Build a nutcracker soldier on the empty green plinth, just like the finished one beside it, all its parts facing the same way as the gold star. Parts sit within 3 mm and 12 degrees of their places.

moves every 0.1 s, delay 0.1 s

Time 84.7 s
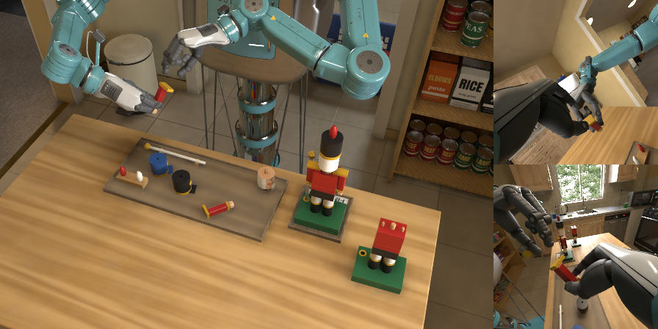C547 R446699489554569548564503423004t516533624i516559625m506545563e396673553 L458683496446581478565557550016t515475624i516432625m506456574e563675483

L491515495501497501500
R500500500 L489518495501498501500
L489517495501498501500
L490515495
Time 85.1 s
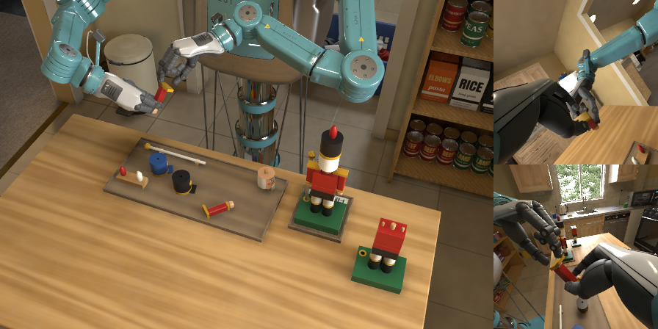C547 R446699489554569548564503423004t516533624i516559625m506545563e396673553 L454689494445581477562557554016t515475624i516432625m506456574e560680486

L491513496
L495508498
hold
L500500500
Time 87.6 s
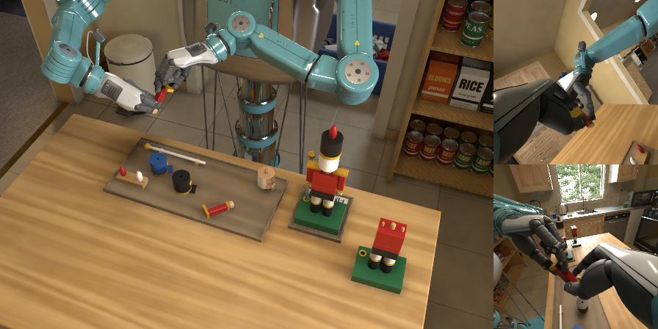C547 R446699489554569548564503423007t516531624i516560626m506545563e396673553 L451693493445581477562557554004t515467624i516439625m507456565e559683487

Rt500494500i499507500m500500502 Lm500499499
Ri499507500
Rm500499505
Rt500499500m500498508
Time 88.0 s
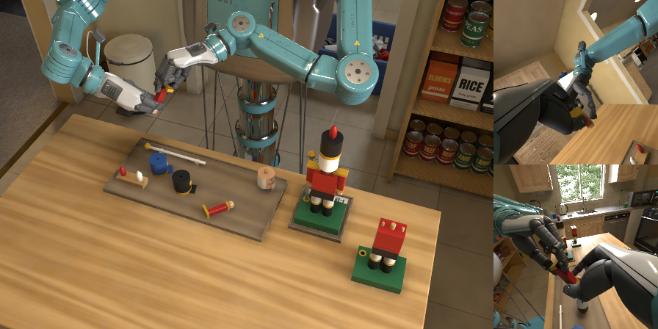C547 R446699489554569548564503423015t515526624i515567626m506545564e396673553 L451693493445581477562557554005t515467624i516439625m507455563e559683487

R499499499m500499505
R495493495
R487486492499501501500t500499500i500501500m500500502 L501498500
R472483493499505501500 L507492501
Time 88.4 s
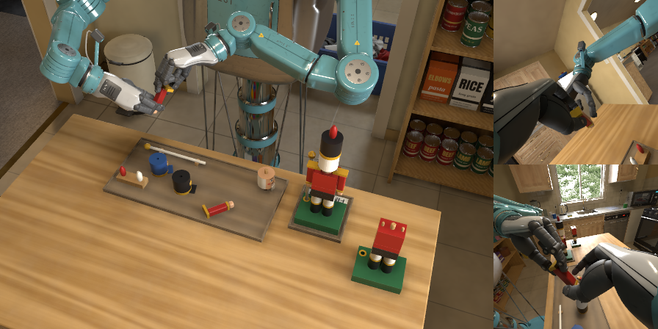C547 R445697487554569548564503423016t515525624i515569626m507544570e396671552 L451693493445581477562557554005t515467624i516439625m507455563e559682487

R458485497499509501500 L516486499501500499500e512487494
R450495508499515501500t500499500m500500502 L529486488502498497500e527481493
R447506518498520502500m500500502 L541490475503496496500e543479495
R448513525498524503500m500500502 L546496467504495495500e551479500
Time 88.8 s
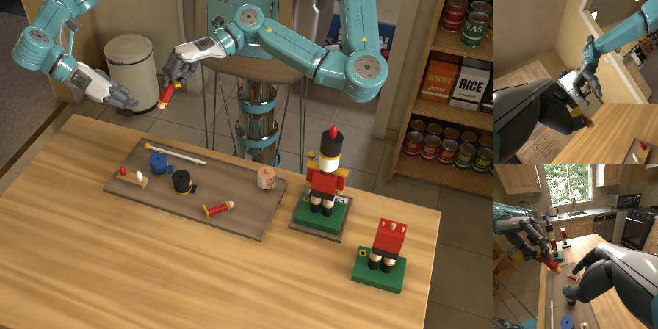C547 R426693488560571536549503413017t515524624i515570626m507543572e386669564 L461688489448582478562554556005t515467624i516439625m507455563e570676484

R450516528498525503500 L546502463505494495500e552479505
R451518530498526504500 L546506461505494495500
R452520530499527504500 L545508460505493494500
R453520530499527504500 L545509460506493493500
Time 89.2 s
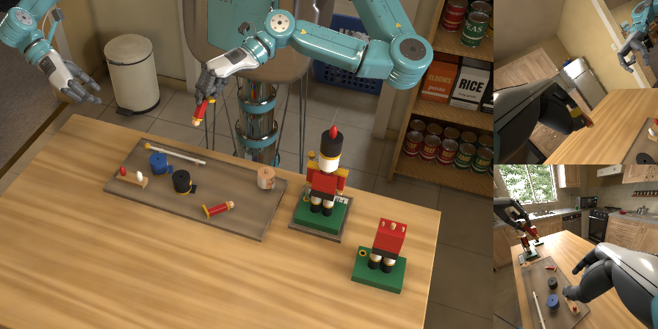C547 R405701499565575510513502401017t515524624i515570626m507543574e377669592 L481690473456588480561546565005t515467624i516439625m507455563e591667488

R453520530499527504500 L545510461506493494500
R454519530500527504500 L546511462506493494500
R454519529500526503500 L546513463507493494500
R454519528500525503500 L546513463507492494500
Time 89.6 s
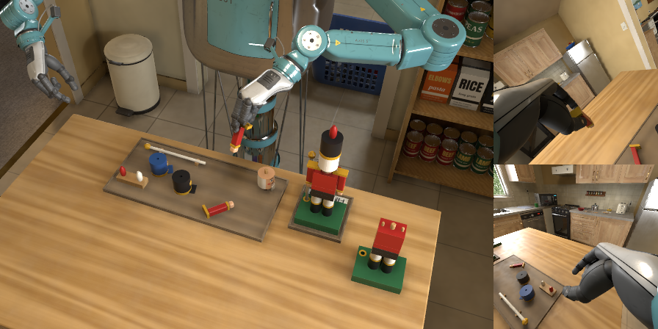C547 R385709511559579484472501404017t515524624i515570626m507543574e376660614 L501694457466593484557534575005t515467624i516439625m507455563e605660495

R454519527501523503500 L547514464507492494500e518486512
R458516523501519503500 L548516466507493494500e516486511
R465513519501514503500 L549517467507493495500
R475509513501508502500 L549518469507493495500
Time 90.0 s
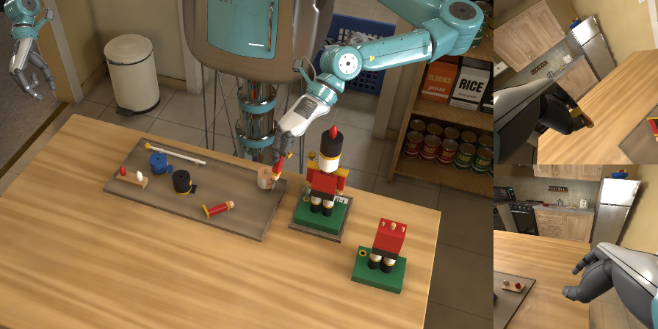C547 R366717521548581467444500417017t515524624i515570626m507543574e376653622 L522701442475596491550521584005t515467624i516439625m507455563e612655500

R485505508501504500500 L549519470507493495500
R492502503 L550521472507494496500
R497501501 L550522474506494496500
L549523477506494496500
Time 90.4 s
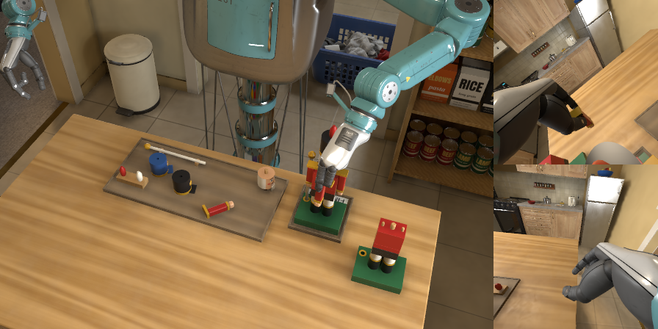C547 R360719524546582465440500420017t515524624i515570626m507543574e377653622 L544709430482598499543509590005t515467624i516439625m507455563e615655502

L545523479505495497500
L537521484504496498500
L528517489502498498500
L518514493501499498500
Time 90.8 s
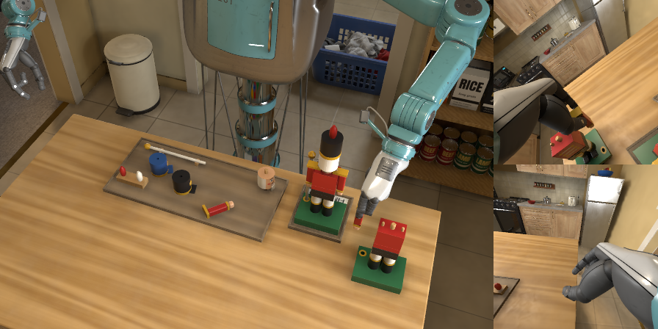C547 R360719524546582465440500420017t515524624i515570626m507543574e377653622 L562719422485599505537501593005t515467624i516439625m507455563e614657502

L510511496
L504507498
hold
hold
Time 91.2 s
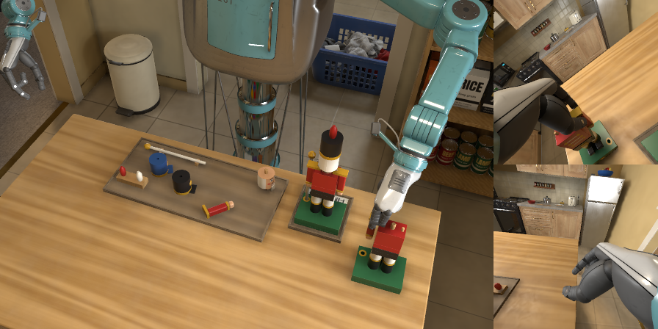C547 R360719524546582465440500420017t515524624i515570626m507543574e377653622 L566723420486599506537500593005t515467624i516439625m507455563e614658502

hold
hold
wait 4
L502501500500499501500
L503502500
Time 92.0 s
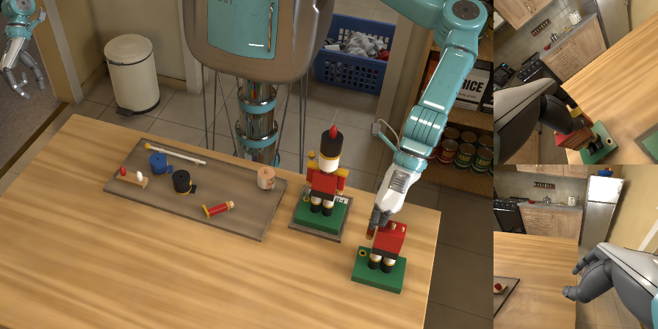C547 R360719524546582465440500420017t515524624i515570626m507543574e377653622 L566723420486599506536500593005t515467624i516439625m507455563e614658502

L502502500
L500502500
L500503500
L500503500
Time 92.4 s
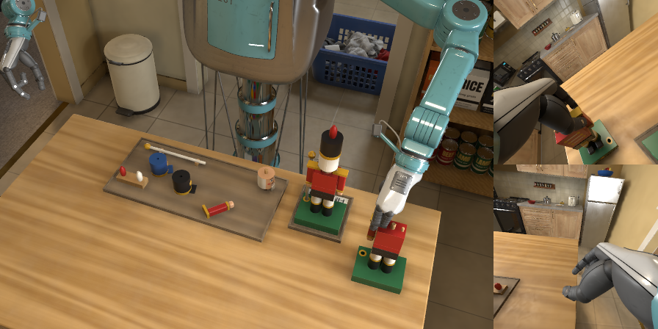C547 R360719524546582465440500420017t515524624i515570626m507543574e377653622 L567724420486599505536500593005t515467624i516439625m507455563e614658502

L500503500
L500503500
L500504500
L500504500
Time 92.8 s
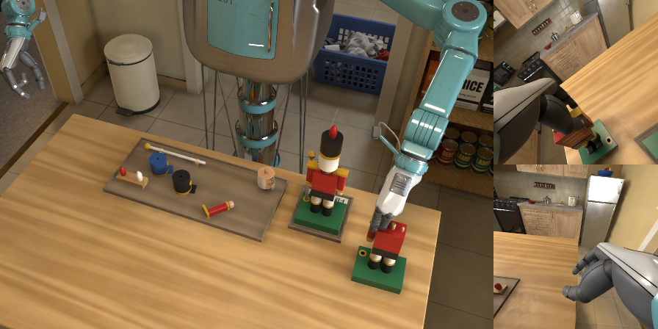C547 R360719524546582465440500420017t515524624i515570626m507543574e377653622 L567725420486599505536500593005t515467624i516439625m507455563e614659502

L500504500
L500503500
hold
hold
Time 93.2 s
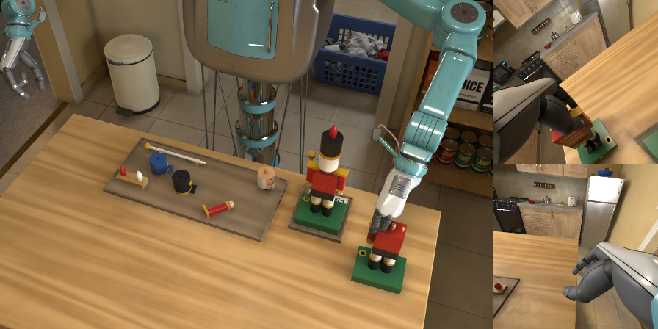C547 R360719524546582465440500420017t515524624i515570626m507543574e377653622 L567726420486599505536500593005t515467624i516439625m507455563e614659502

R510501495500499501500 Lt501491497i501509497
R522503490501497502500 Lt500497499i500503499
R536506483503494504500 Lt500501500i500499500
R546509478504491506500 Lt500501500i500499500
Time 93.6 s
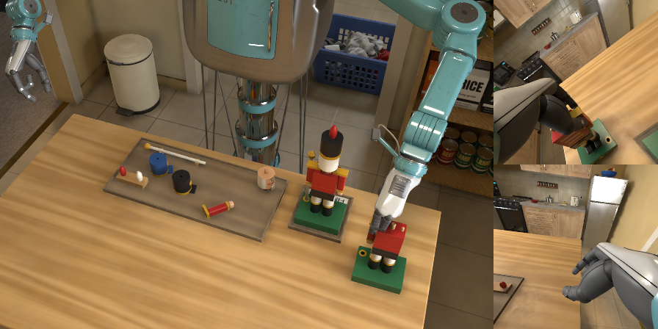C547 R368720520545584469443500418017t515524624i515570626m507543574e376655621 L567726420486599505536500593007t515468624i515438625m507455563e613659502

R552510475505489508500e498517481 Lt500502500i500498500
R553511475505488510500 Lt500502500i500498500
R553511474504487511500 Lt500505500i500495500m500500502
R554513475505487511500 L500499500m500499504
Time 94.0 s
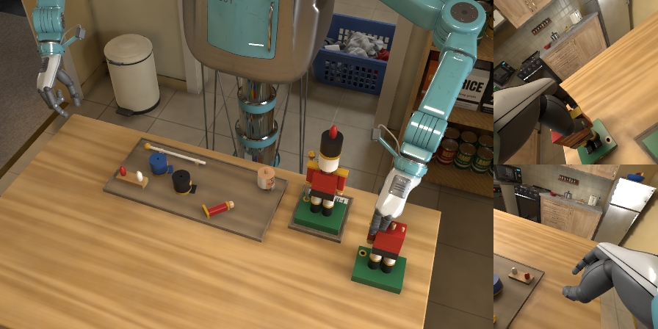C547 R391725510537591483459499409017t515524624i515570626m507543574e376664611 L567726420486599505536500593011t515471624i515435625m507455563e613659502

R554512474504486511500 L500489500m500502507
R554512474504486512500 L499478500501500500500m500500506
R554513474503485513500 L487469506504499499500m499501507
R554513474502485513500 L471466514509499498500m500501504
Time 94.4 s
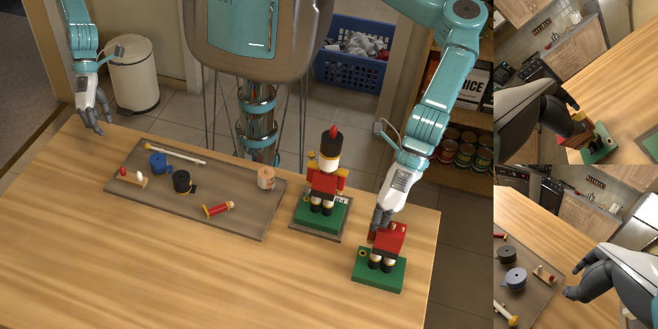C547 R414731499523597495479500402017t515524624i515570626m507543574e380678593 L564718421486599508535498594015t515474624i515432625m507456571e614656502

R553514475502485513500e521522452 L458471519513498498500m500501503
R553514475501485513500e524518451 L451478522516497497500e479494479
R554514474500485513500e529516452 L448485523517497497500e472495475
R555513475499485513500 L448487523518497497500
